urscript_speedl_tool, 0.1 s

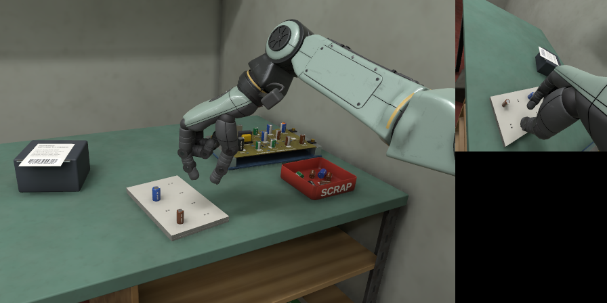R -25 299 626, -3 100 2, -97 -4 26, 8, tips 19 37 148, 21 76 150, 8 52 89, -13 48 79. Camera 1177, 2 38 93, 100 -5 0

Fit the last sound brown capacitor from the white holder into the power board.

speedl(in_tool([0.097, 0.086, 0.021, -0.01, 0.02, -0.37]), a=5)
rq_move(236)
set_thumb([0.000, 0.000, 0.000])
set_index([0.000, 0.000, 0.000])
set_middle([0.000, 0.000, 0.000])
set_ring([0.000, 0.000, 0.000])
